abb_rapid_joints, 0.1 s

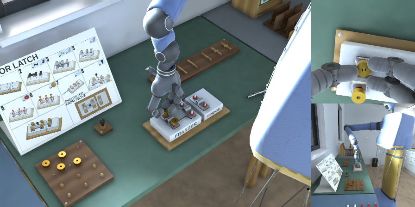R joints 85 30 -122 120 -61 -21 -79, 529 -109 76, 0 1 -100, -25 -97 -1, 12, tips 0 -19 158, 15 15 160, -15 15 160. Torso joints 877. Base. Camera 48 766 1111, 36 -61 -71, -86 -52 1
MoveAbsJ [84.8,29.7,-122.2,120.0,-60.7,-20.9,-79.4], vmax, fine, tool0;
g_MoveTo 11.5;
Set_thumb [0.0,-18.7,158.4];
Set_index [15.2,15.2,160.5];
Set_middle [-15.2,15.4,160.1];
Set_torso [877.4];
Set_base [0.0,0.0,0.0];

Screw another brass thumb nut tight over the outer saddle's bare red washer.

MoveAbsJ [83.1,30.6,-120.2,119.9,-62.3,-21.7,-54.5], vmax, fine, tool0;
g_MoveTo 0.0;
Set_thumb [0.0,-13.5,156.2];
Set_index [15.2,10.5,158.2];
Set_middle [-15.2,10.8,157.9];
